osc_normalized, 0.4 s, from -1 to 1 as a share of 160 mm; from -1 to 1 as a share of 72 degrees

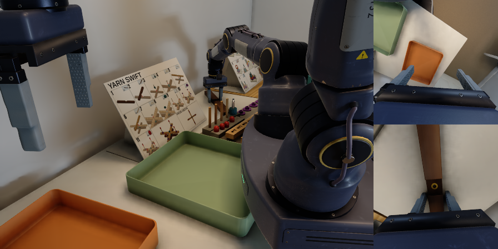R 272 -791 12, 0 0 -100, 94 34 0, 47. L 419 323 404, 0 0 -100, 0 100 0, 110. Base. Camera 226 628 540, 12 -90 -42, -99 -12 -3

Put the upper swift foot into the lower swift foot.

[-0.013, 0.007, 0.125, 0.001, 0.002, -0.007, 0.13, 0.001, -0.003, 0.000, 0.000, 0.000, 0.000, -1.00, 0.000, 0.000, 0.000]
